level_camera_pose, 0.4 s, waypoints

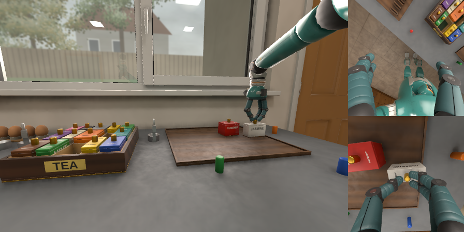R 383 107 604, 3 100 1, 98 -3 20, 12, tips 0 -15 146, 12 14 147, -12 14 147. L -378 -211 71, 0 100 0, 69 0 72, 126, tips 0 75 145, 12 -74 147, -12 -74 147. Base. Head -46 9. Camera 205, 0 16 99, 100 0 0
R596527401503600501598497520012t500500500i500500500m500500500 L406447268500600500569500572126t500500500i500500500m500500500 B500500500 E500500

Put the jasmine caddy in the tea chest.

R596528401503600501598497520000t500509498i500493498m500494499 L406447268500600500570500572126
